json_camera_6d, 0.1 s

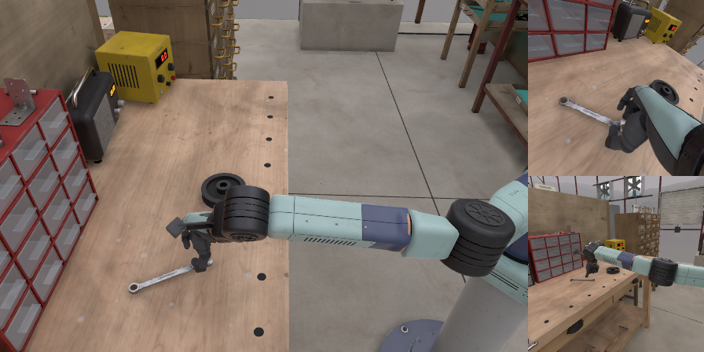R -147 163 838, -27 81 52, -45 -58 68, 18, tips 17 24 106, 17 70 107, 6 43 74, -10 40 66, -21 39 60. Camera 705, 0 -76 -65
{"arm": {"position": [-0.147, 0.163, 0.838], "rotation": [-0.853, 0.053, -0.520, -0.450, -0.580, 0.679], "gripper": 0.018, "thumb": [0.017, 0.024, 0.106], "index": [0.017, 0.070, 0.107], "middle": [0.006, 0.043, 0.074], "ring": [-0.010, 0.040, 0.066], "little": [-0.021, 0.039, 0.060]}}

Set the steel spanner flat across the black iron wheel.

{"arm": {"position": [-0.147, 0.164, 0.840], "rotation": [-0.853, 0.052, -0.520, -0.449, -0.581, 0.679], "gripper": 0.018, "thumb": [0.016, 0.023, 0.106], "index": [0.017, 0.071, 0.107], "middle": [0.006, 0.044, 0.074], "ring": [-0.010, 0.040, 0.067], "little": [-0.021, 0.039, 0.060]}}
